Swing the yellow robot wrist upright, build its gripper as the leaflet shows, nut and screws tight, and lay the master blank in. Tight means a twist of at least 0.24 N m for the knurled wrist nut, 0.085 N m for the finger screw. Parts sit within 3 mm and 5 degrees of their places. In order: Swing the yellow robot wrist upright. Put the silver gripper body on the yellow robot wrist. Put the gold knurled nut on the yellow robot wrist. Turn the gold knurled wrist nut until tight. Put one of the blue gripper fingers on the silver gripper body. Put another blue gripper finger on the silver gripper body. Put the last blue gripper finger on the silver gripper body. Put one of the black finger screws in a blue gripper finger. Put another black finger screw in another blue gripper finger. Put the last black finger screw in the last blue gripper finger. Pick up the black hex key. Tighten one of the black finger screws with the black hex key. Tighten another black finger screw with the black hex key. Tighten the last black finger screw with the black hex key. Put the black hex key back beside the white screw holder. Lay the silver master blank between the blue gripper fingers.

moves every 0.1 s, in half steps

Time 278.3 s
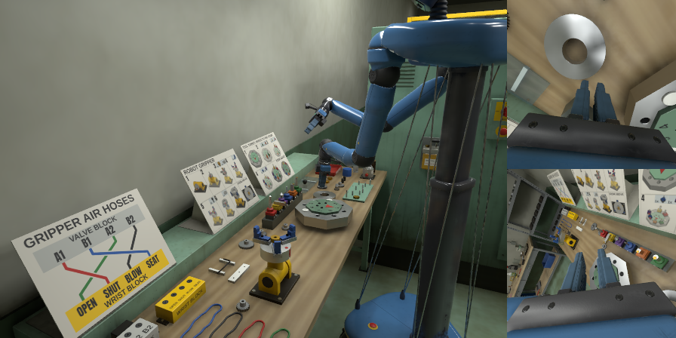C517 R567584691442550436470559574022e665575685 L590665699494600506507506400013e617600620

L538546562490514488500
L526546545493510492500
L513528522
hold
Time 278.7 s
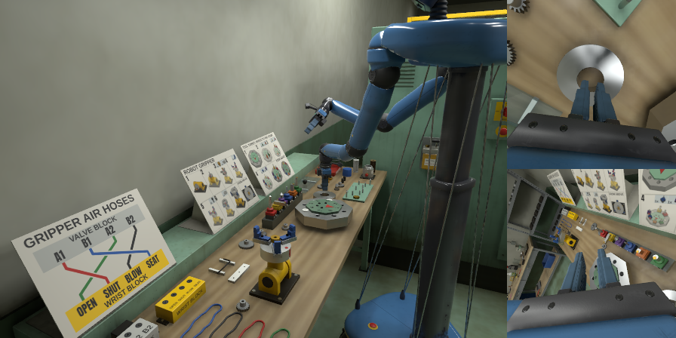C517 R567585691442550436470560574022e665575685 L596674709500600499500499400013e615594635

hold
hold
hold
hold
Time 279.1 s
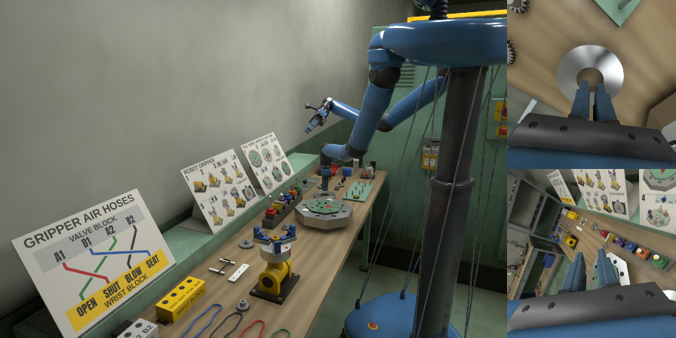C517 R567584691442550436470559574022e665575685 L596674709500600500500500400013e615594634

L499502502
L499502502
hold
hold
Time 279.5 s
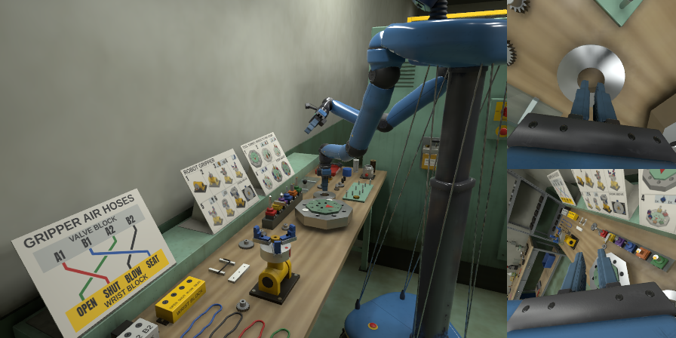C517 R567585691442550436470560574022e665575685 L595674709500600500500500400013e615594634

L500520500500502500500
L501540503
L501542503
L501532503
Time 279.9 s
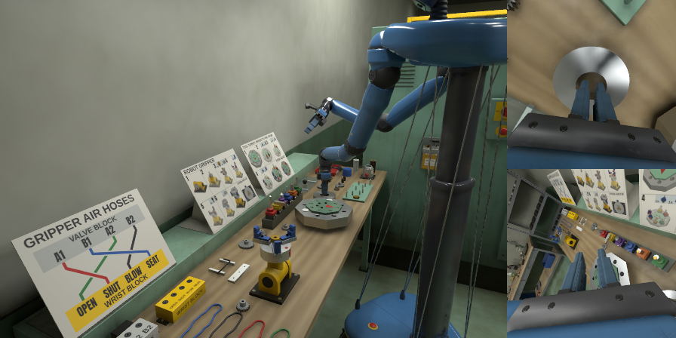C517 R567584691442550436470559574022e665575685 L596681709500600500499500400013e614592638

L500526500
L501524498500500500522
L501514498
L501506498
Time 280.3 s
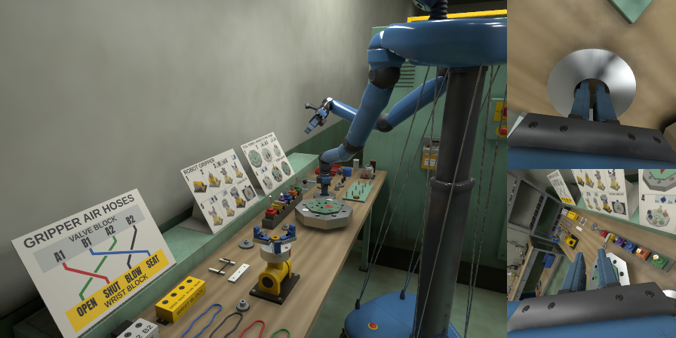C517 R567584691442550436470559574022e665575685 L596686709501600500499500400013e613590641

hold
hold
hold
hold
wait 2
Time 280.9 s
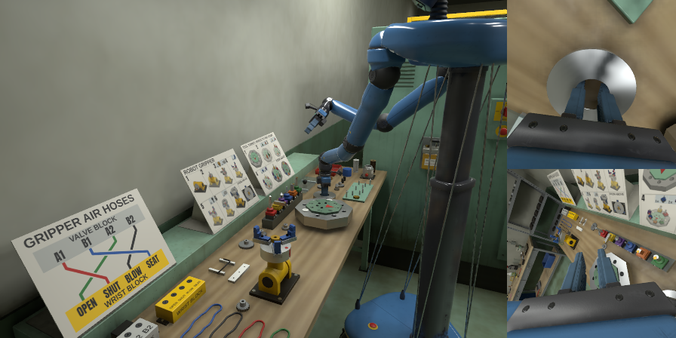C517 R567584691442550436470559574022e665575685 L596686709500600500499500400024e613590641

hold
L501498498
hold
hold
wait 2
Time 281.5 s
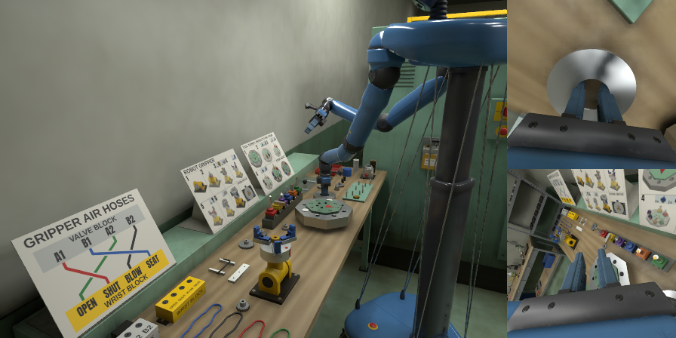C517 R567585691442550436470559574022e665575685 L596686709500600500499500400024e613590641

hold
hold
hold
hold
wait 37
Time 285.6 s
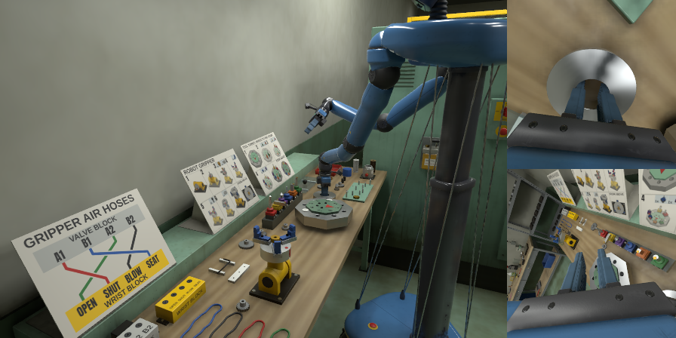C517 R567585691442550436470560574022e665575685 L596686709500600500499500400024e613590641

L501484498
L501468498
L498442504
L497418501502498501500
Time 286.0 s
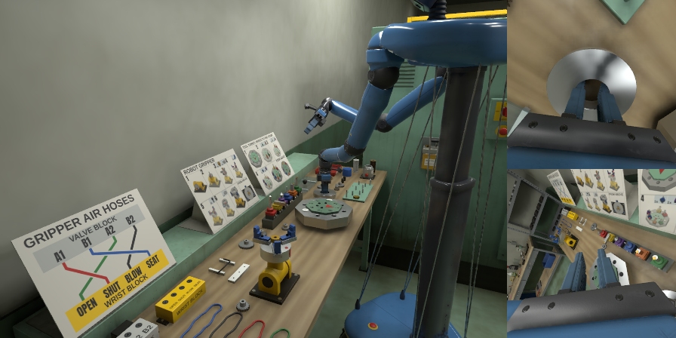C517 R566585692442550436470560574022e665575685 L595680708501600499499499400024e614593637

L495414466502488501500
L489420429502478501500
L480432407502474501500
L473440403502472501500
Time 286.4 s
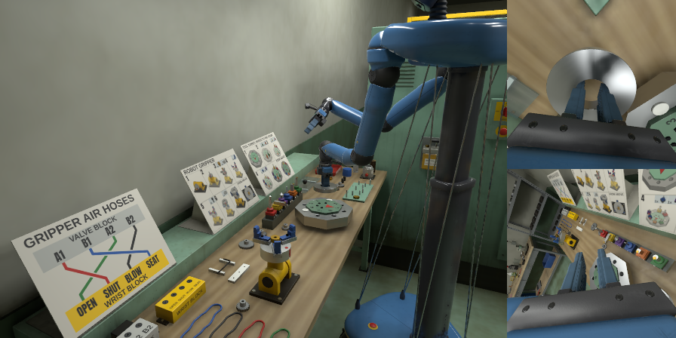C517 R567585691442550436470560574022e665575685 L592666693501600500515499401024e617600620

L465448401502472501500
L460454403500470500500
L454460405500470500500
L449464407502472501500
